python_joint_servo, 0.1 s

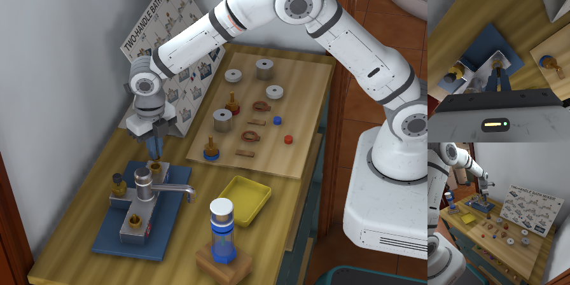R joints -15 37 90 -1 54 49, 629 155 107, 0 -1 -100, -55 -84 1, 7. Torso joints 492. Camera 106 1329 1230, 23 -72 -65, -96 -28 -3
arm.servo_j([-0.269, 0.641, 1.568, -0.011, 0.935, 0.857])
arm.gripper.move(0.007)
torso.move(0.492)

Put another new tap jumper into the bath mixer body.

arm.servo_j([-0.270, 0.651, 1.565, -0.006, 0.921, 0.856])
arm.gripper.move(0.000)
